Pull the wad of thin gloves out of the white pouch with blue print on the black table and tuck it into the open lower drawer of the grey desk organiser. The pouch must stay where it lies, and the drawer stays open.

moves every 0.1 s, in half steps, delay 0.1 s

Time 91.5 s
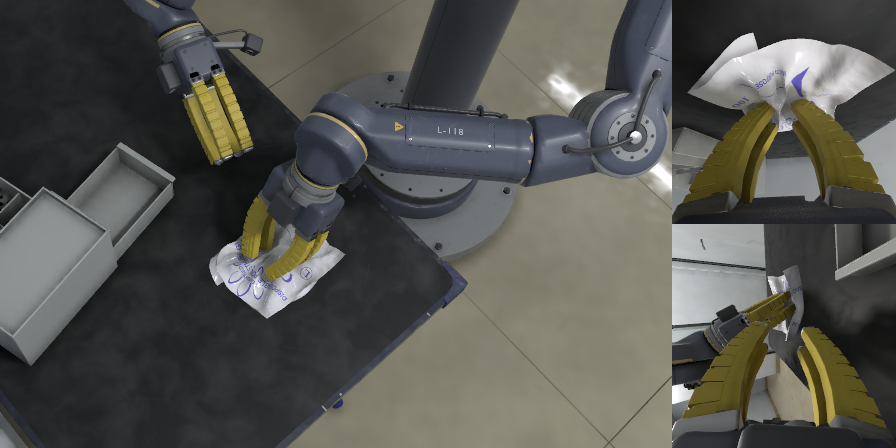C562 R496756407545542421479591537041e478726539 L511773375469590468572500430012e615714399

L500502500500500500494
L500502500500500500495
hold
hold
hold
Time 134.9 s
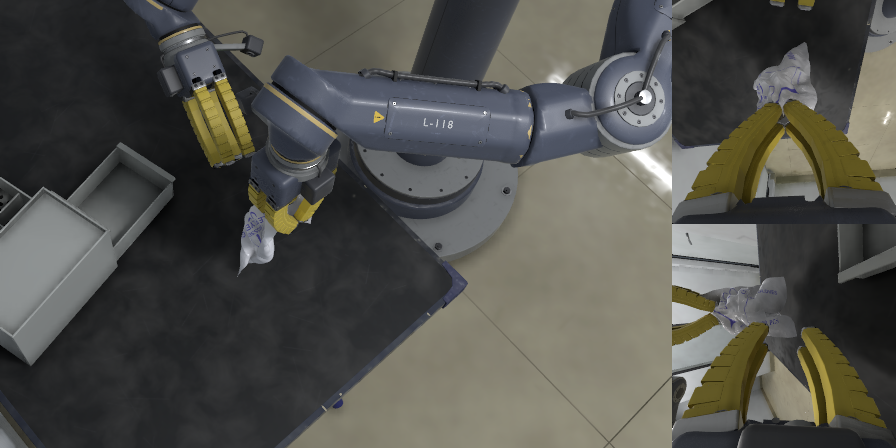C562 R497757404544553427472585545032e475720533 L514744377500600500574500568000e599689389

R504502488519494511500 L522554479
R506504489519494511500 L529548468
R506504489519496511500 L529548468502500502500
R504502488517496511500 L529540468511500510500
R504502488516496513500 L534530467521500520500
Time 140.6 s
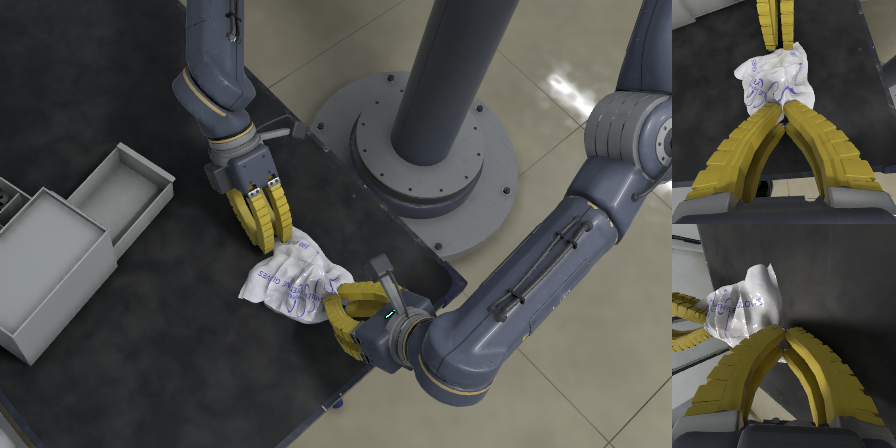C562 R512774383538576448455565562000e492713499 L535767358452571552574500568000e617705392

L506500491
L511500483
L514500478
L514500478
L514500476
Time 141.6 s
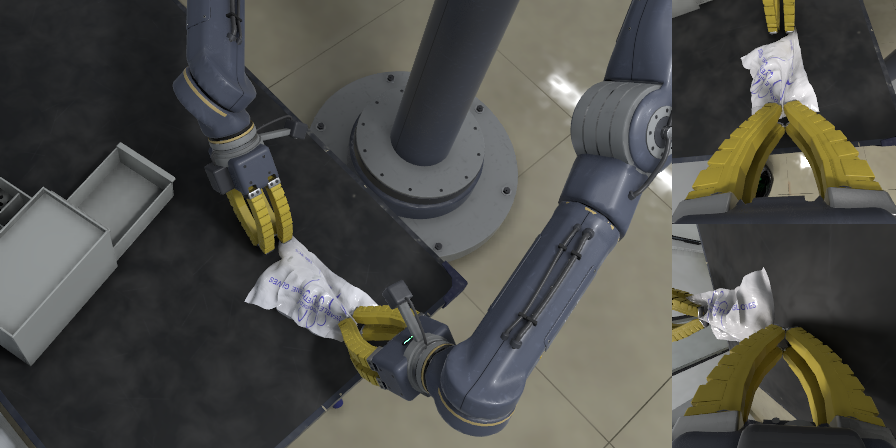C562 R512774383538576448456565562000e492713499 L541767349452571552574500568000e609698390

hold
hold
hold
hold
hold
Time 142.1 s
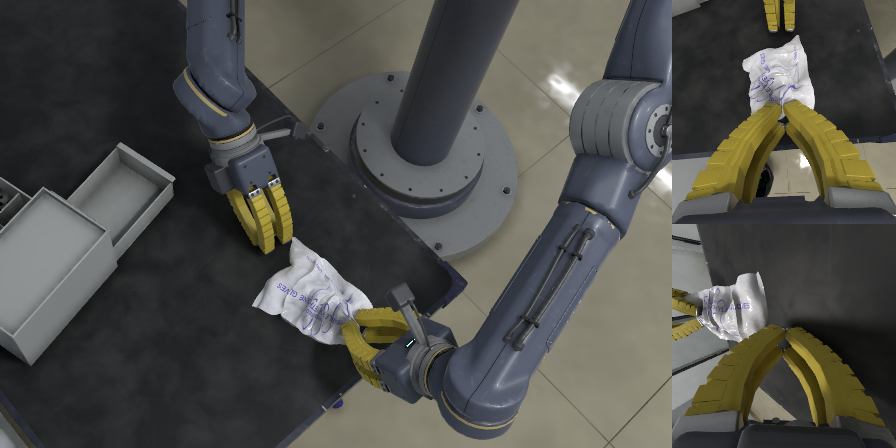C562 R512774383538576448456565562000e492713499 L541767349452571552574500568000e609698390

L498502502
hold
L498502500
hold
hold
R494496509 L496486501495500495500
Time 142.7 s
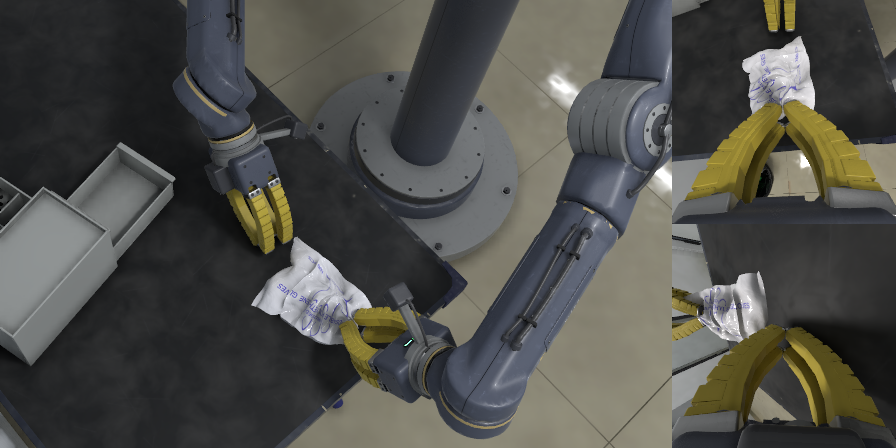C562 R512774383538576448456565562000e492713499 L541767349453571552574500568000e609697390

R489482519 L491472505489500490500
R484466524 L490460511486500488500
R482454525 L488456514486500486500
R477456531494500497540 L488454514484500485500
R474468536483502489540 L488452514482500485500
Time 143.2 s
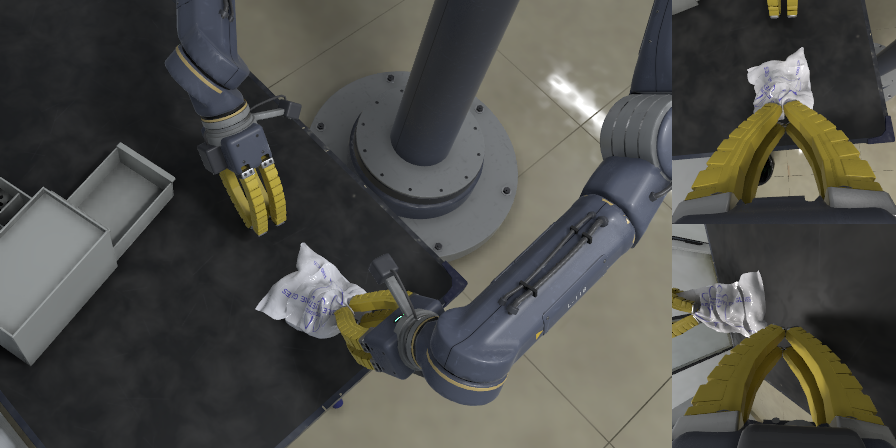C562 R509766389538576447456565561000e483711506 L538758352461582543574500568000e621700387

R469482542475502482540 L483452518482500483500
R467488543471502477540 L474454526482500483500
R465486543469504477540 L466458535481500481500
R467486543469504479531 L466460535479500480500
R465486543469504479500 L466460535479500480500
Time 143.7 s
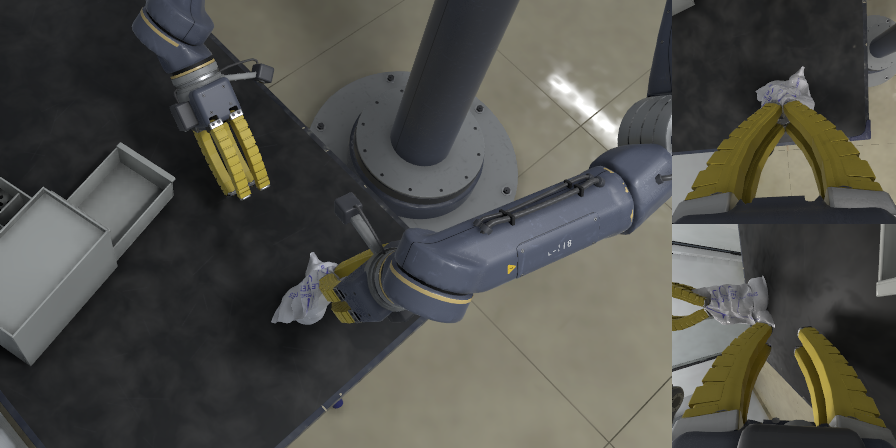C562 R500762401548551428471586542051e480722527 L530745359477594525573500568000e621694385

R467486541467504479500 L464460537479502480500
R470490536473504481500 L464464537481502481500
R482496522483502489500 L462476538482500483500
L462486538486500486500
L461490540486500486500
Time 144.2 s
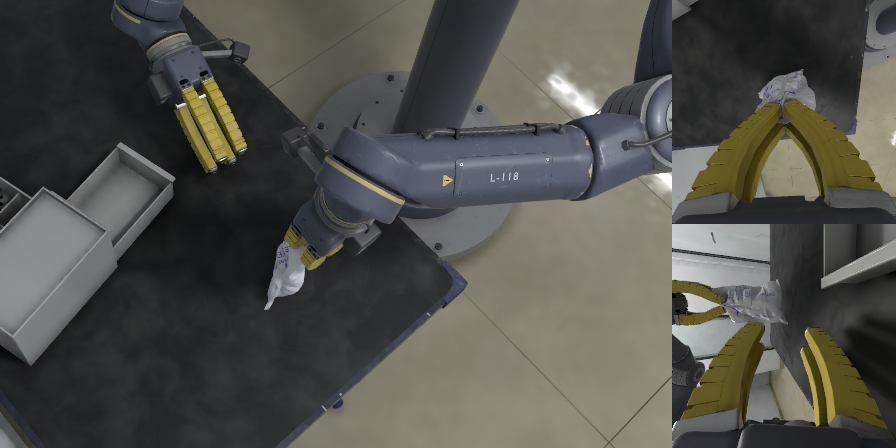C562 R495760406551534421481594528051e484730537 L521739369491599509574500568000e611687384

R500500500 L462488538486500486500
L460488538486500488500
L466490533489500490500
L481494519493500493500
L495498503498500498500
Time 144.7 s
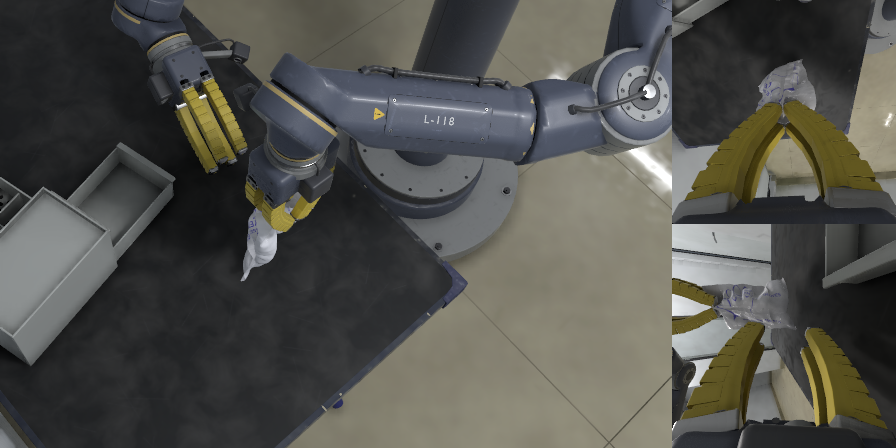C562 R495760406551534421482594529051e484730537 L513737377500600500574500568000e599682387

L500500500
hold
hold
hold
hold
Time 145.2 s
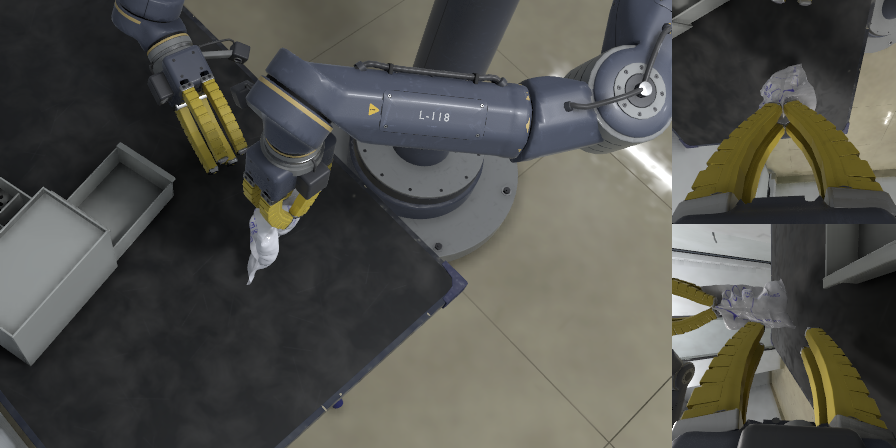C562 R495760406551534421482594529051e484730537 L513737377500600500574500568000e599682387

hold
hold
hold
hold
hold
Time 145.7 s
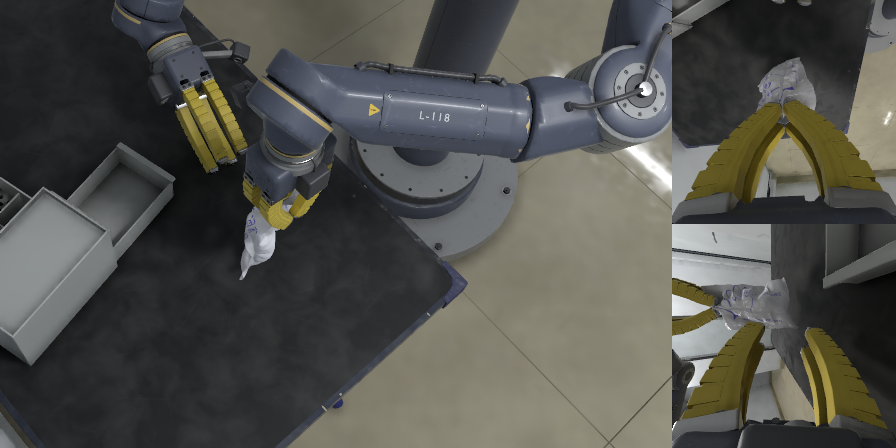C562 R495760406551534421482594529051e484730537 L513737377500600500574500568000e599683387

hold
hold
hold
hold
hold
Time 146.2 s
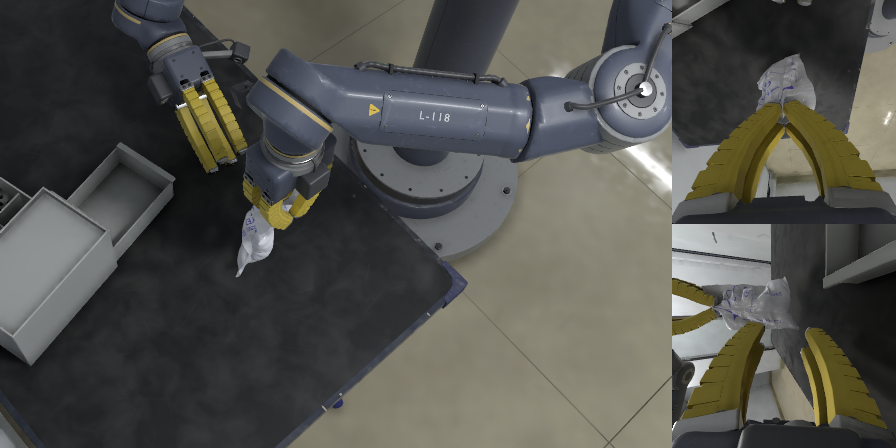C562 R495760406551534421482594529051e484730537 L513737377500600500574500568000e599683387

hold
hold
hold
hold
hold
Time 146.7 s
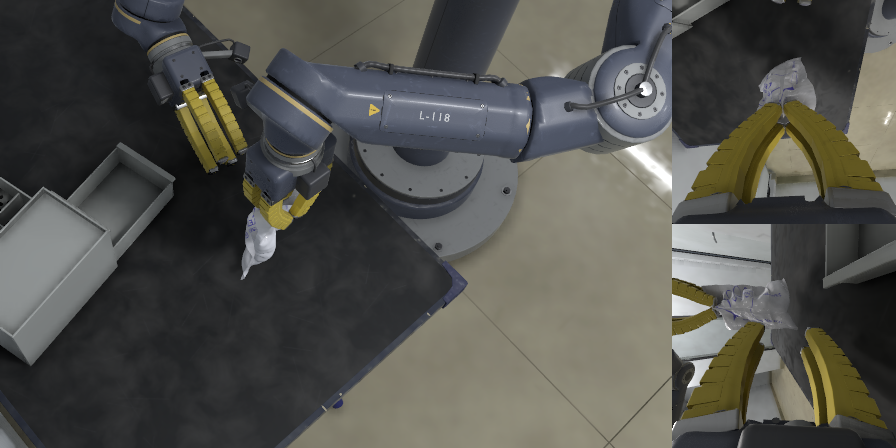C562 R495760406551534421482594529051e484730537 L513737377500600500574500568000e599683387

hold
hold
hold
hold
L481502515
L469506528e469510517
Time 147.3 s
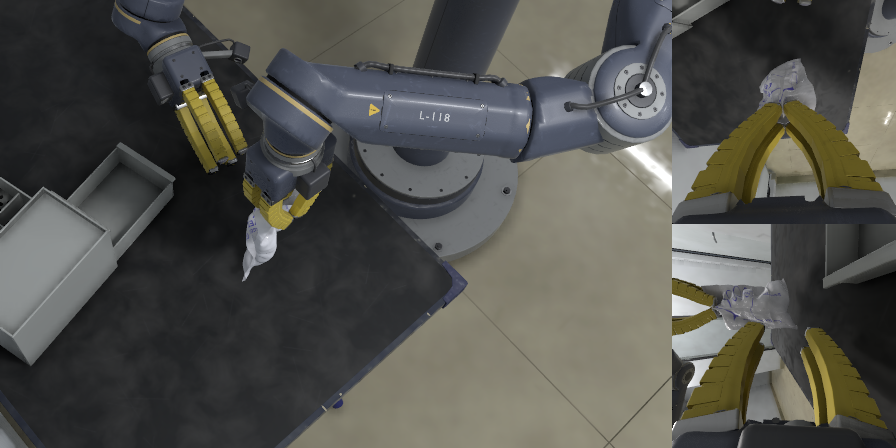C562 R495760406551534421481594529051e484730537 L513737377500600500574500568000e598683388

L481518517
L509530491
L526538474
L526540474
L528540474503500505500
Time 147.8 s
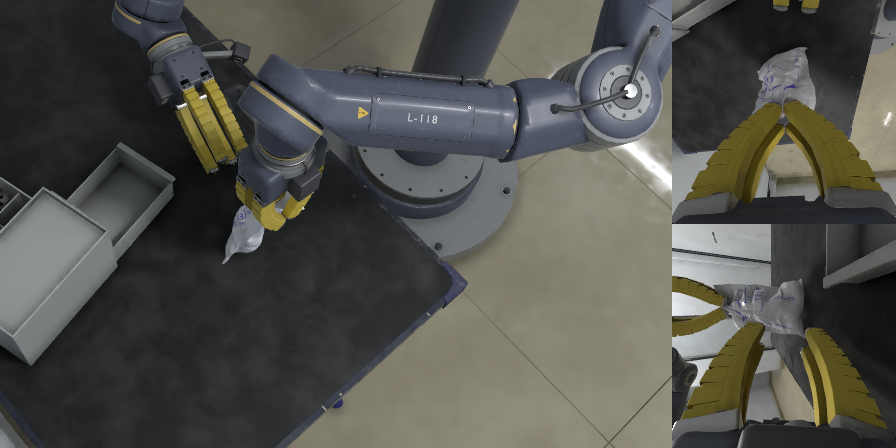C562 R495760406551534421482594529051e484730537 L513743377500600500574500568000e599687389

L531540472507500507500
L531540470509500509500
L526540474509500509500
L529540472509500509500
L528540474509500507500
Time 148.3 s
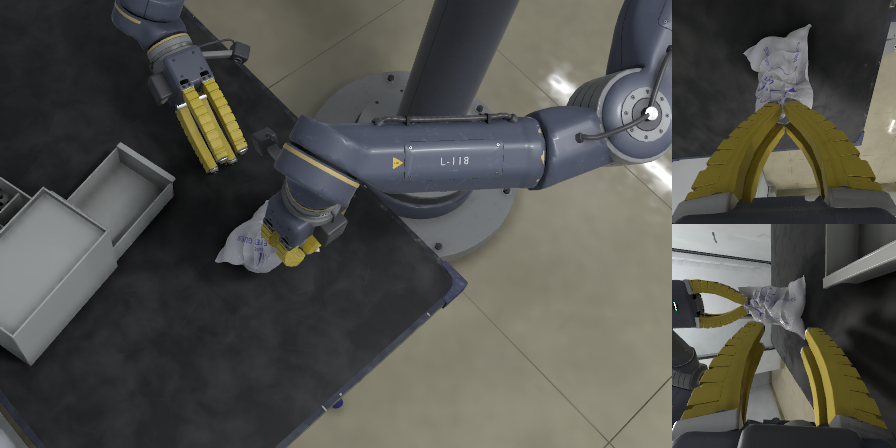C562 R495760406551534421482594529051e484730537 L520753370494600507574500567000e608695389

L526540476509500507500
L522542479509500507500
L519542481509500509500
L519542481509500509500
L519542481507500507500
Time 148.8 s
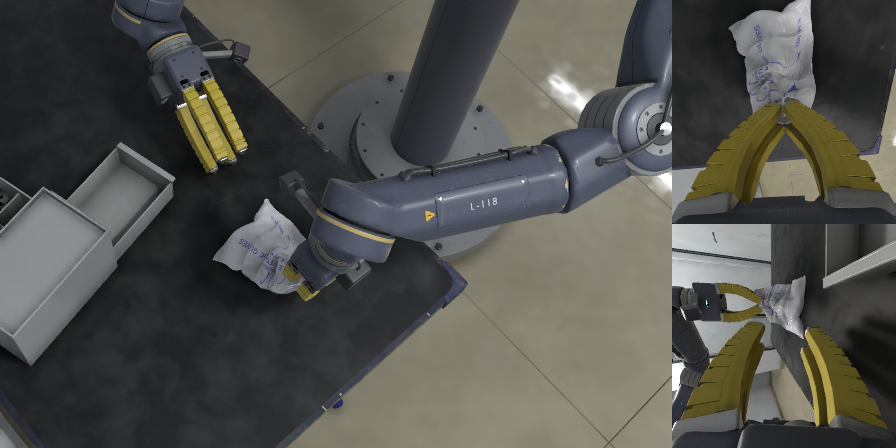C562 R495760406551534421482594529051e484730537 L526764364487598515574500567000e613700390

L519540481507500507500
L512526488
L507510495
hold
hold
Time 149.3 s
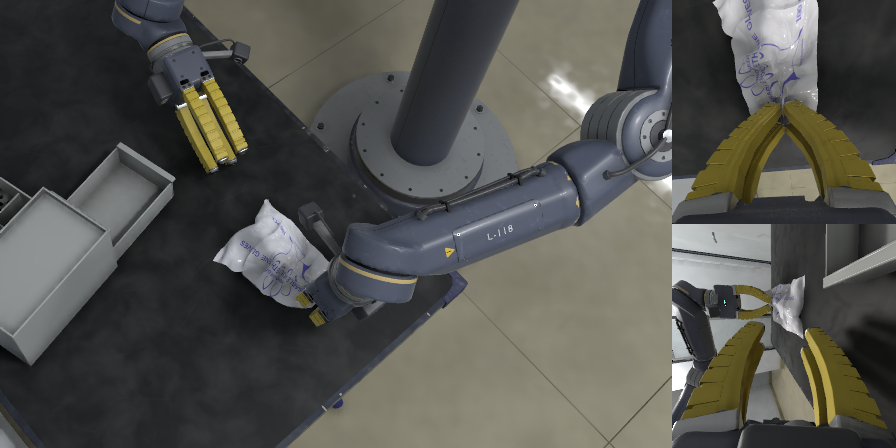C562 R495760406551534421482594529051e484730537 L529770361483597519574500567000e615703391

hold
hold
hold
L500498500
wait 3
L500500500502500500540
L500500500502500500540
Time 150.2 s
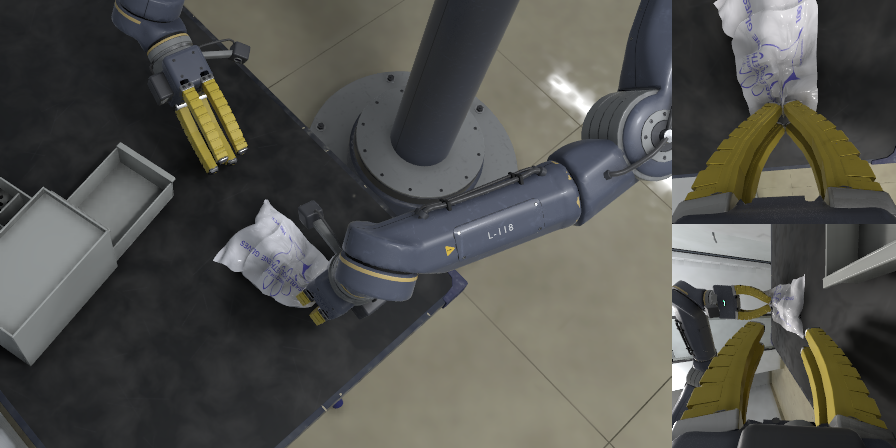C562 R495760406551534421482594529051e484730537 L529770361483597519574500567000e615703391

L500500500500500500540
L500500500500500500540
L502500500500500500532
hold
L500500500
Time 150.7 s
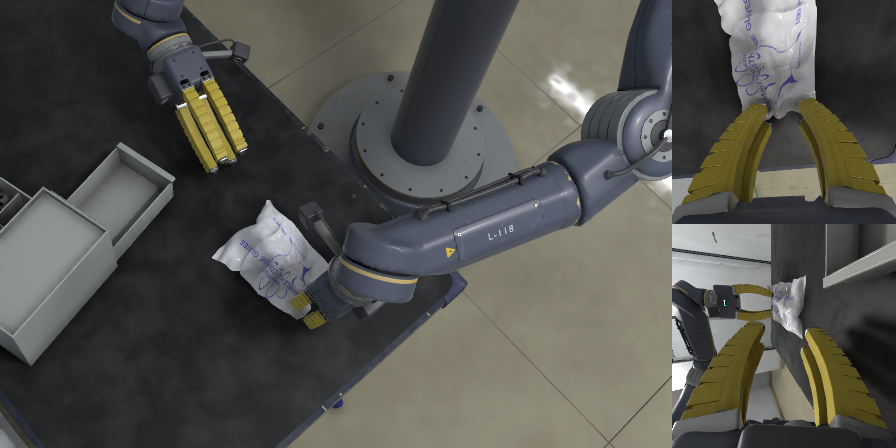C562 R495760406551534421482594529051e484730537 L529770361483597519574500567050e615703391

hold
L500488500
L500468500
L500450500
L500446500
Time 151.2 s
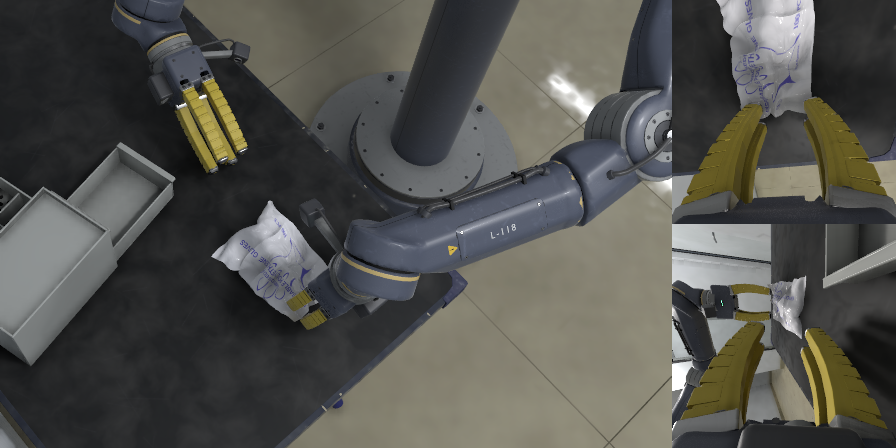C562 R495760406551534421482594529051e484730537 L529766361482597519574500567051e616700389

L488454512495498495504
L466470535486498486500
L447482556479500478500
L440486559477500478500
L442486558477498478500
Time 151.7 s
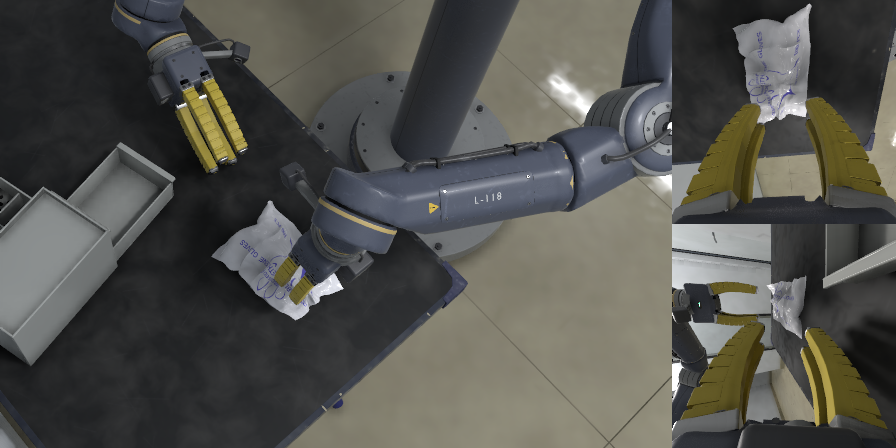C562 R494760406551534421482594529051e484730537 L522757369492599508573500568056e607695389

L442486560475498478500
L452488547480498483500
L476494525489500490500
hold
hold
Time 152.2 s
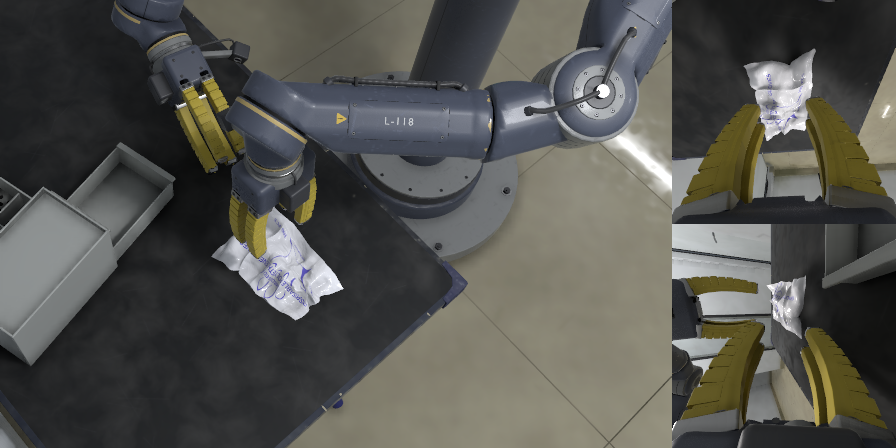C562 R495760406551534421482594529051e484730537 L511755380506600493573500569056e593691394

hold
hold
hold
L502502500
hold
L500502500
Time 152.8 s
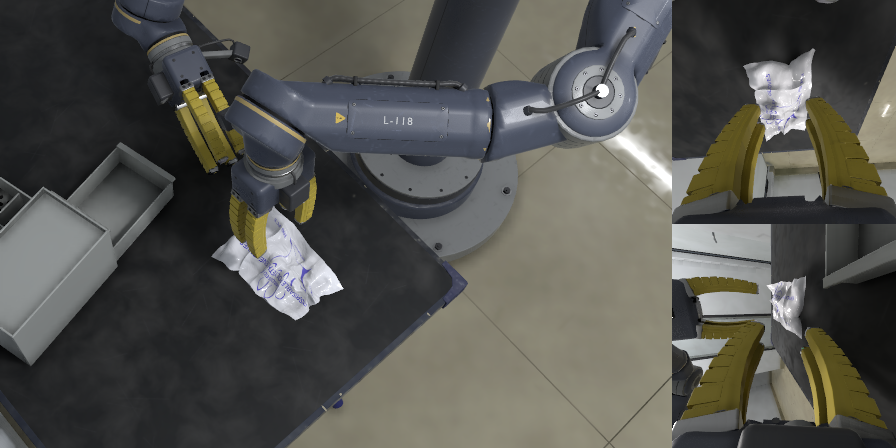C562 R495760406551534421482594529051e484730537 L512755380506600493573500569056e594692394

hold
hold
L491510507511500510500
L482520513520500517500
L479526515525500522500
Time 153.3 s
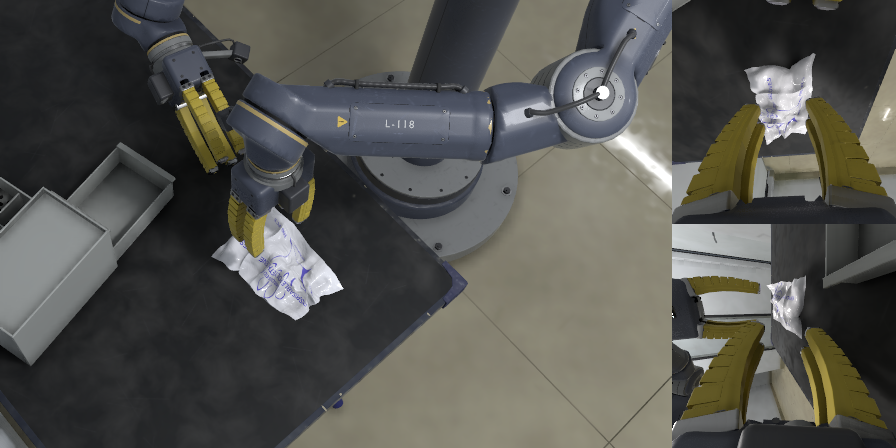C562 R495760406551534421482594529051e484730537 L509758381499600502573500569056e595694394

L477522517525500524500
L477524517525500524500
L477524517523500524500
L477524519523500524500
L479524517523500522500
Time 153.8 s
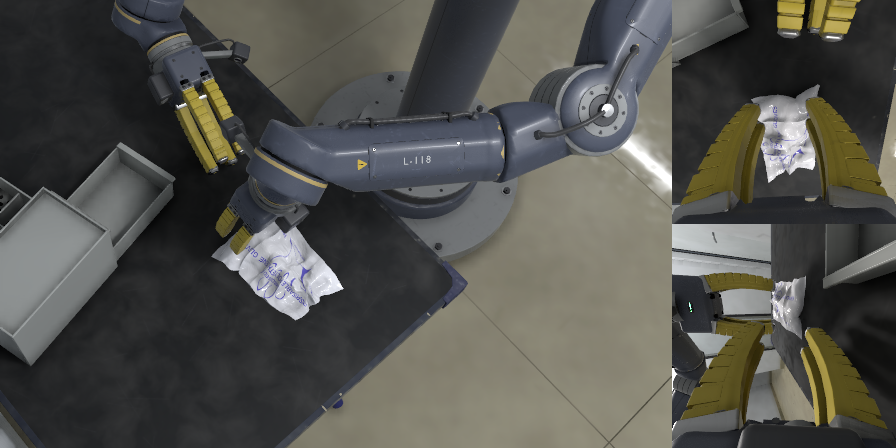C562 R495760406551534421482594529051e484730537 L503764386479595523573500569056e598702397

L486524510516500515500
L495524505
L500522502
L500524500
L500526500
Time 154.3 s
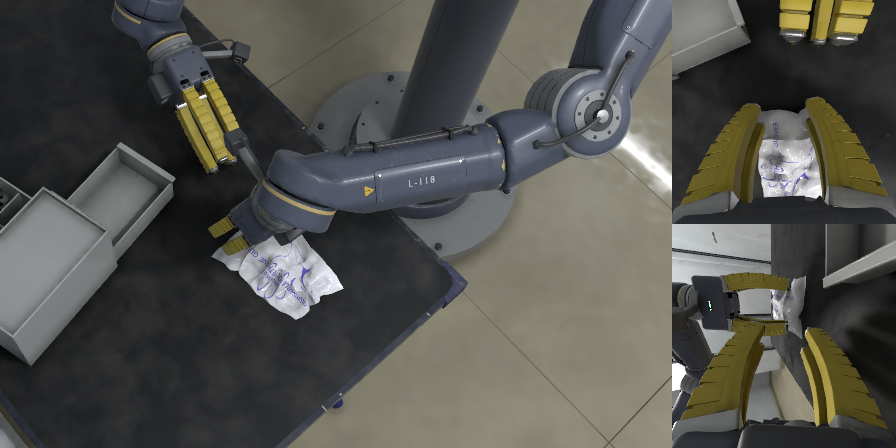C562 R495760406551534421482594529051e484730537 L502769387474593528573500569056e598706399

L500522500
L500514500
hold
L500502500
hold
hold
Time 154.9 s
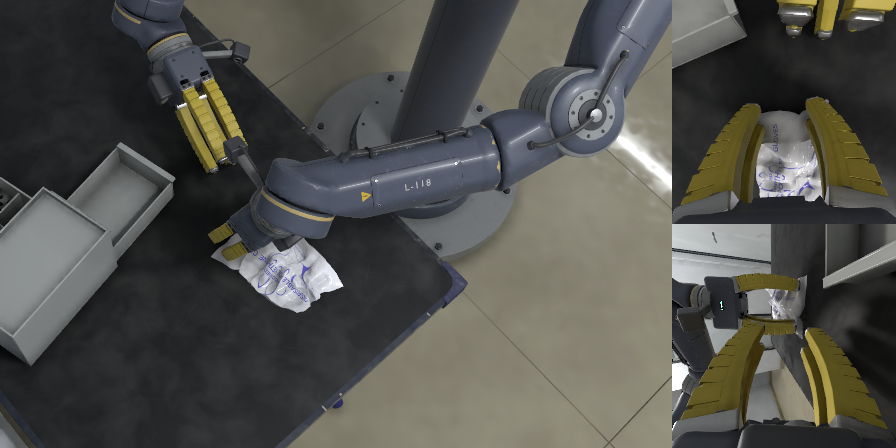C562 R495760406551534421482594529051e484730537 L502772387474593527573500569056e598707400

L500502500
L500504500500500500490
L500504500500500500490
L500502500500500500490
L500502500500500500490
L500502500500500500490
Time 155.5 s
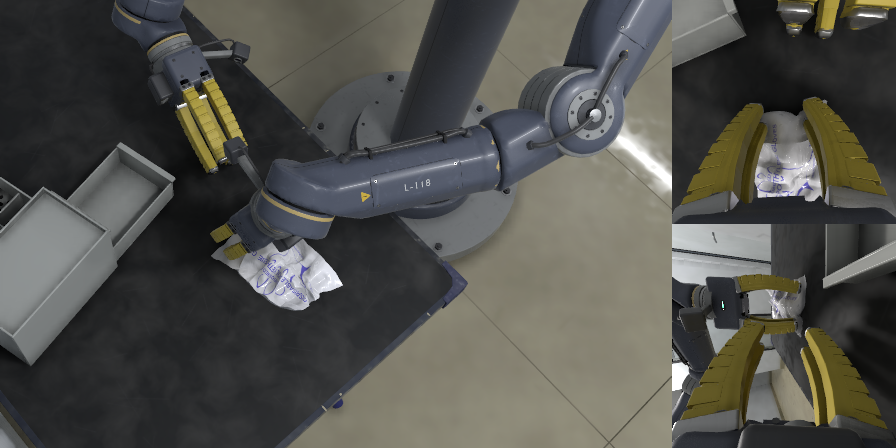C562 R495760406551534421482594529051e484730537 L502773387474593527573500569047e597707401

L500502500500500500490
L500502500500500500490
hold
L500500500500500500490
L500500500500500500490
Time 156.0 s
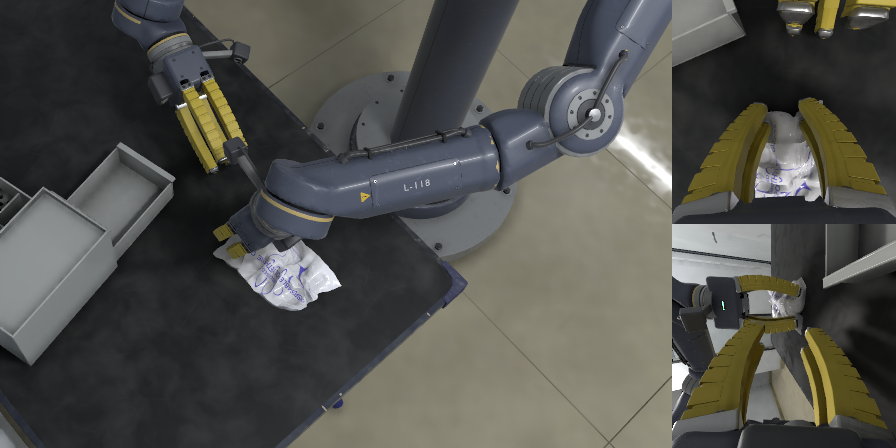C562 R495760406551534421482594529051e484730537 L502773387475593528573499569036e597707401

L500502500500500500490
L498502500500500502490
L498502500500500502490
L500502500500500500490
L500502500500500500491
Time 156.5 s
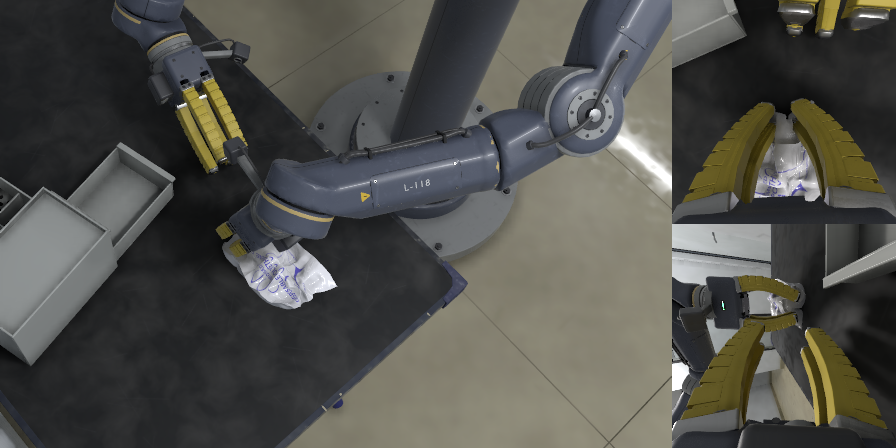C562 R495760406551534421482594529051e484730537 L502773387474593527573500569016e597707401

L500500500500500500493
L500500500500500500495
hold
hold
hold
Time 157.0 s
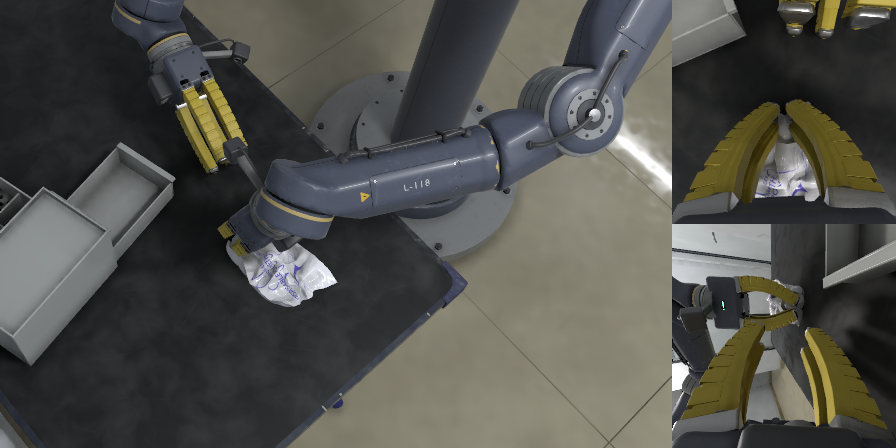C562 R495760406551534421482594529051e484730537 L502773387474593527573500569007e597707401

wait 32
L500500500500500500519
hold
hold
hold
hold
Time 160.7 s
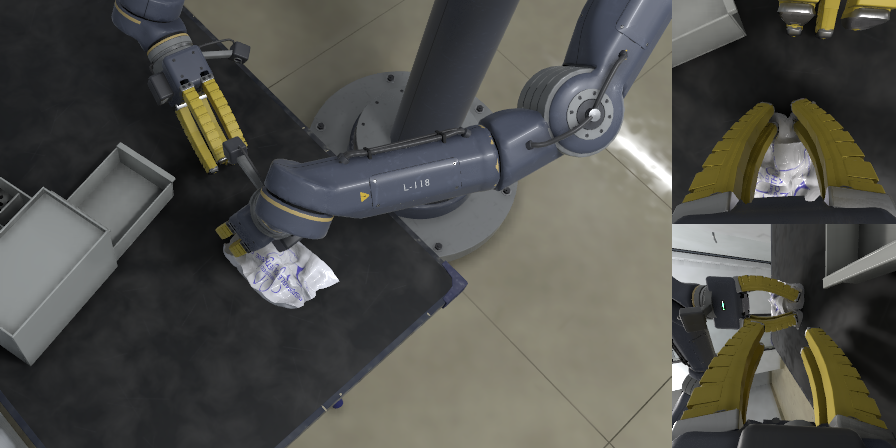C562 R495760406551534421482594529051e484730537 L502773387474593527573500569027e597707401

hold
L500498500
L500492500
L500488500
hold
hold
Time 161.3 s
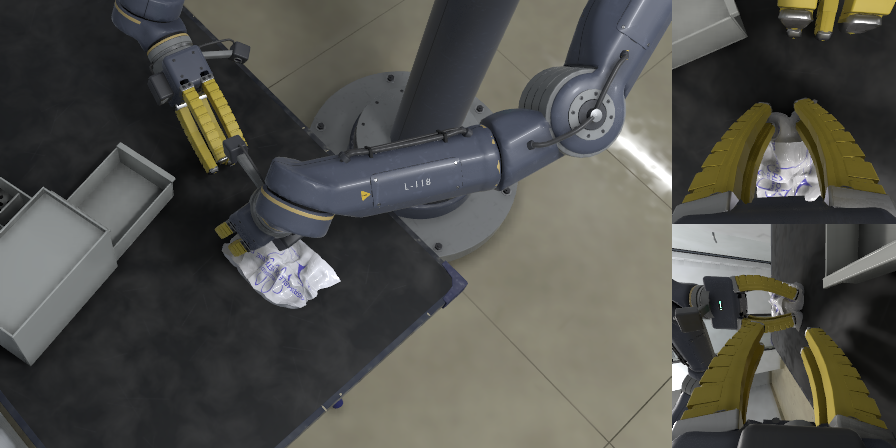C562 R495760406551534421482594529051e484730537 L502771387474593527573500569027e598707400

hold
L500500500
hold
L500502500
L500502500500500500472
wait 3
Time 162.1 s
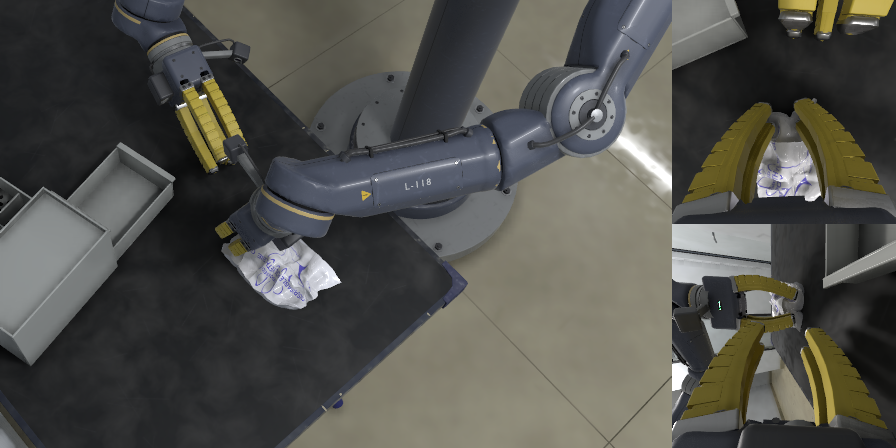C562 R495760406551534421482594529051e484730537 L502771387474593527573500569023e598707400

hold
hold
hold
hold
hold
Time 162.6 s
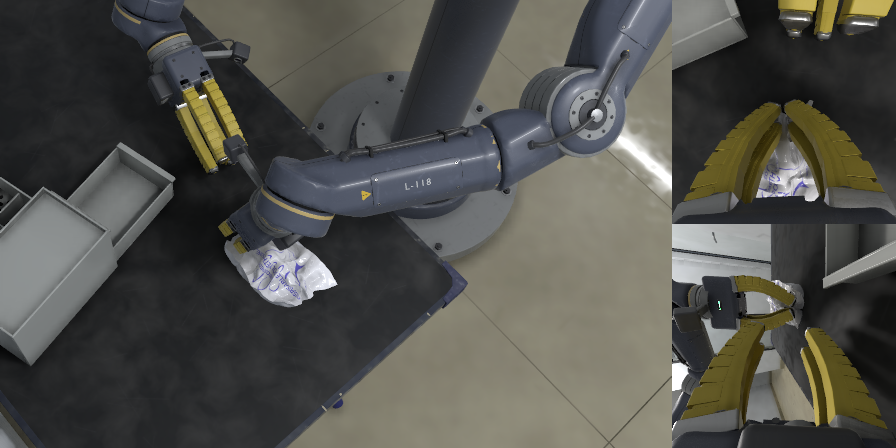C562 R495760406551534421482594529051e484730537 L502771387474593527573500569003e598707400

L502494498503500505500
L502488498507500507500
L505484497509500509500
L503484496509500509500
L503484496511500510500
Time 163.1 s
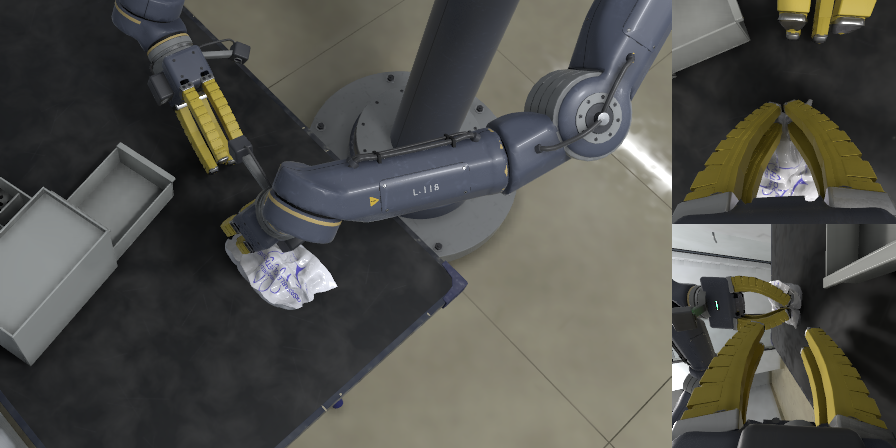C562 R495760406551534421482594529051e484730537 L503769386470590531573500569003e601707399

L503484496511500508500
L503484496509500507500
L505484497509498507500
L504484499509500509500
L503484496509500509500
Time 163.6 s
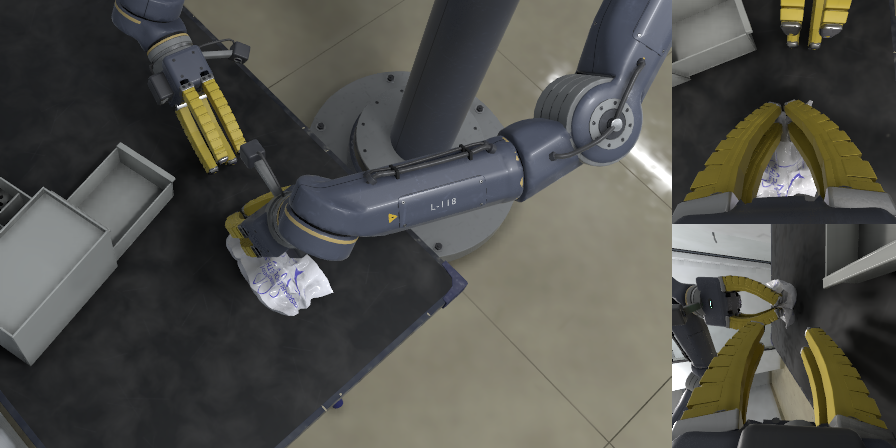C562 R495760406551534421482594529051e484730537 L504764385463584539573500569003e604708398

L503490496
L500496498504500503500
hold
L500500500
hold
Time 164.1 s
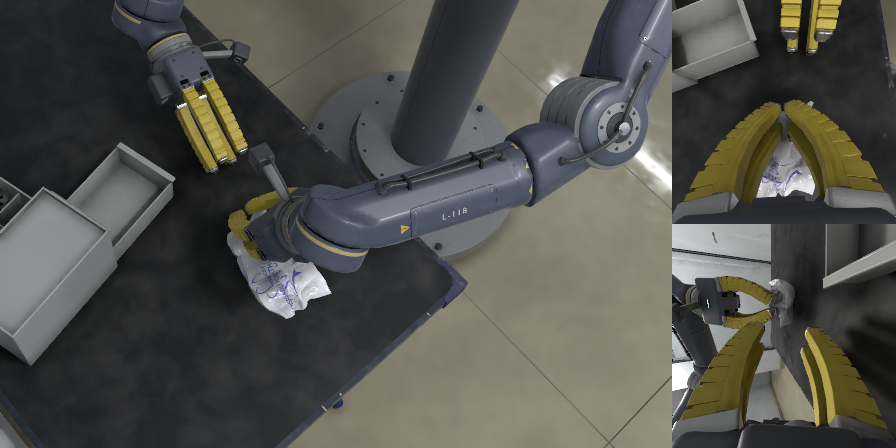C562 R495760406551534421482594529051e484730537 L504763385460582542573500569003e605708398

hold
L505494497507500507500
L509486491516500515500
L514482486523498522500
L514480486525500522500
L516480486525500522500
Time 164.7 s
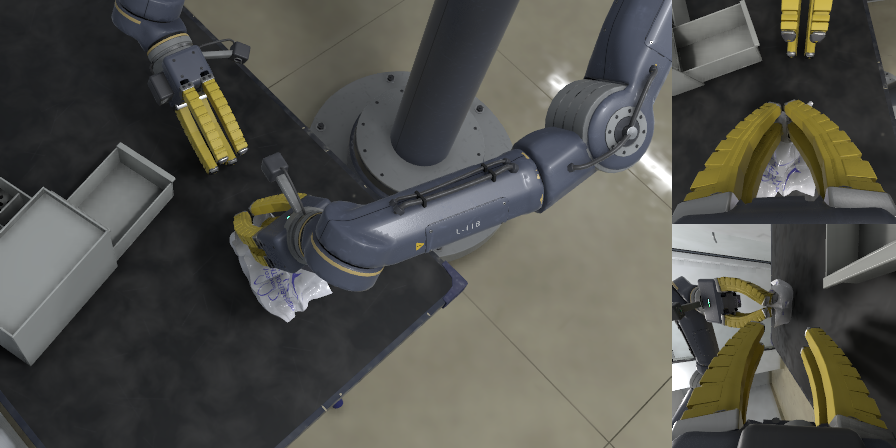C562 R495760406551534421482594529051e484730537 L506760383452572550572500569003e608710398

L514478486525500524500
L514480488525500524500
L514480488523500522500
L509486491516500515500
hold
